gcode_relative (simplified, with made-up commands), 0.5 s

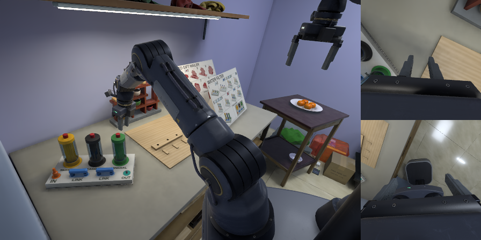R 441 -64 485, 0 0 -100, 0 -100 0, 110. L 479 623 103, 4 13 -99, 95 -32 0, 33. Base. Camera -250 300 603, 86 6 -50, 12 -99 8

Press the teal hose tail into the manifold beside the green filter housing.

T2 G91 G1 X6.9 Y-3.8 Z-23.3 A0.1 B0.2 C-1.8 S33.4
